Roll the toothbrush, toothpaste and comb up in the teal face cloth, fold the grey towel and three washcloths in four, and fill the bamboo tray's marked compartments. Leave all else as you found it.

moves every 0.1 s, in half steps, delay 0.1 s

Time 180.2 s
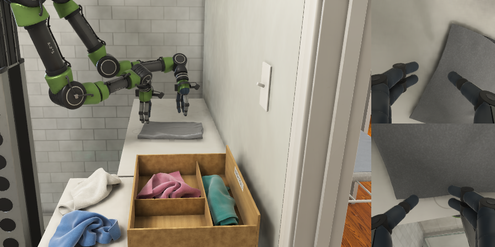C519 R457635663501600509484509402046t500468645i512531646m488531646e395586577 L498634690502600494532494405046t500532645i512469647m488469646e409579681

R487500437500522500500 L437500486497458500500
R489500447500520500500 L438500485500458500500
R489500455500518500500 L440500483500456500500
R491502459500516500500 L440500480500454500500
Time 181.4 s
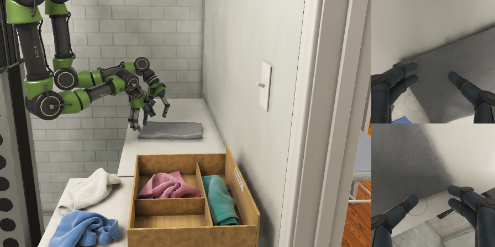C519 R453636640504600508456509411046t500468645i512531646m488531646e380590561 L468636681507600496589492456046t500532645i512469647m488469646e366590666

R496518480500510500500 L447520479500468500500
R498522485500508500500 L449524478500472500500
R498522487500508500500 L454524482500476500500
R497516492 L468516487500484500500
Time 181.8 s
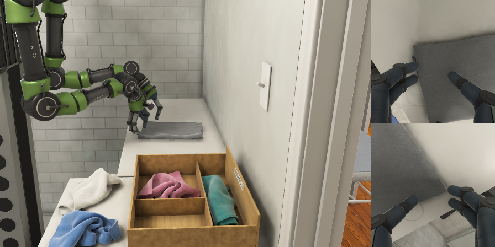C519 R453639637504600508451509413046t500468645i512531646m488531646e378590559 L459639677508600498596492474046t500532645i512469647m488469646e354589663

hold
hold
hold
hold
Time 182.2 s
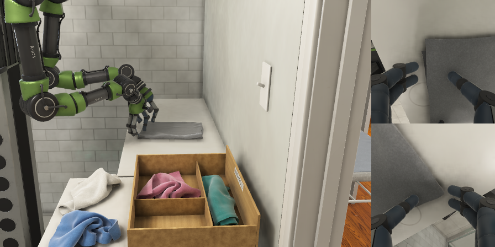C519 R452641636504600508449509415046t500468645i512531646m488531646e378590558 L455641676508600498598492481046t500532645i512469647m488469646e349588663

hold
L497500500
R499498499
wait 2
L499500499
hold
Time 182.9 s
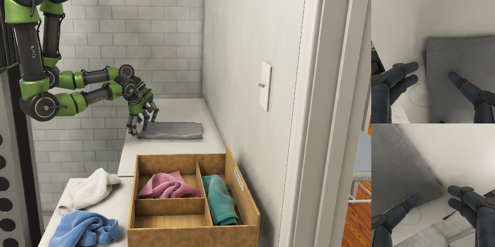C519 R452641636504600508449509415046t500468645i512531646m488531646e378590558 L455641676508600498598492481046t500532645i512469647m488469646e349588663

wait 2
R499508501497500500500 L497508500500498500500
R499516501496500502500 L497514500501498501500
R499516501 L497514500
hold
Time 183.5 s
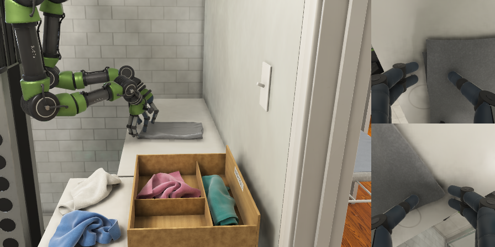C519 R453643636504600506449507414046t500468645i512531646m488531646e378590559 L455643676507600499598492482046t500532645i512469647m488469646e349588663

hold
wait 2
R499500499 L499500499
R500502500 L499502499
R500504500 L499504499
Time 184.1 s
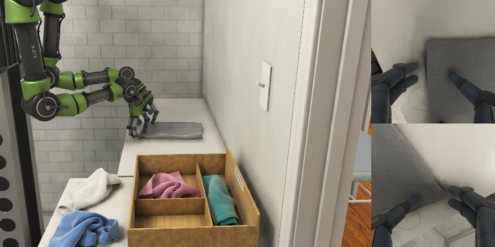C519 R453643637504600506449507414046t500468645i512531646m488531646e379590559 L455643676507600499598493482046t500532645i512469647m488469646e349588663

R499504499 L499506499
R499506499
L499504499
R497506500 L499504499
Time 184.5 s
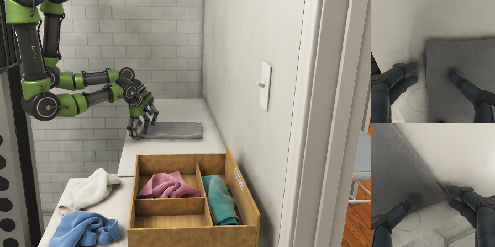C519 R453645637504600506449507414046t500468645i512531646m488531646e379590559 L455645676507600499598493482046t500532645i512469647m488469646e349588663

R497504500 L497506500
R499506499
R499504499 L497504500
R499506499 L499506499
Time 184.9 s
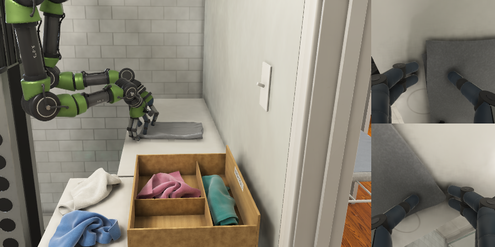C519 R453645637504600506449507414046t500468645i512531646m488531646e379590559 L455645676507600499598493482046t500532645i512469646m488469646e349588663

R499498499 L499498499
Rm500500501
hold
hold
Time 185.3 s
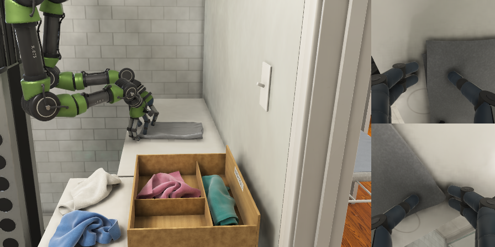C519 R453645637504600506449507414046t500468645i512531646m488532647e379590559 L455645676507600499598493482046t500532645i512469646m488469646e349588663

Rt500499501m500499500
hold
hold
R497502500 L499502499
R497504500
L499504499
R499504499
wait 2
Lm500500501
hold
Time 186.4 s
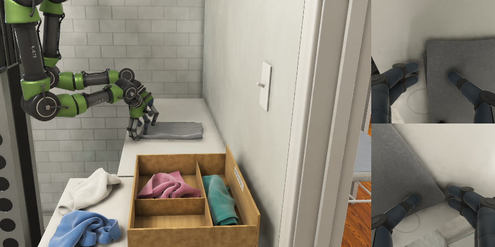C519 R453645637504600506449507414046t500468646i512531646m488531647e379590559 L455645676507600499598493482046t500532645i512469646m488469646e349588663

Rt500500499
Rm500501500
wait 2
R499504499499500501500 L499504499500500503500
R499504499496498502500 L499504499500500506500
R499504499494498503500t500500501 L500504500500500506500
Ri500500501 L500504500500500506500
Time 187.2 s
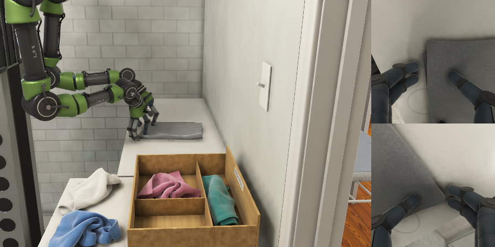C519 R453645637503600505449506414046t500468645i512531646m488531646e379590560 L455645676505600499598494482046t500532645i512469646m488469647e350588663

R497504500 Lt500499501
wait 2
Ri500499499
hold
Rm500499500 Lt500501500
R499506499
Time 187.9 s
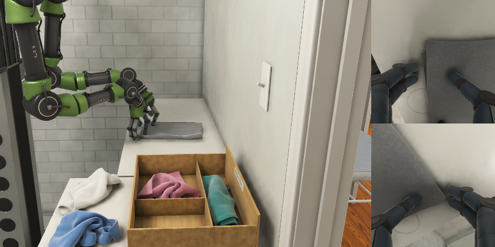C519 R453645637503600504449505414045t500468646i512530646m488531646e380590560 L455645676504600499598496482046t500532646i512469646m488469647e351588663

hold
hold
hold
L497506500
hold
hold
Lt500501500
Lm500500499
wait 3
R497504500t500505500i500496500m500495500 L499504499t500496500i500505500m500504500
R500504503 L501504499
R502504504t500505500i500496500m500495500 L504504498t500495500i500505500m500504500
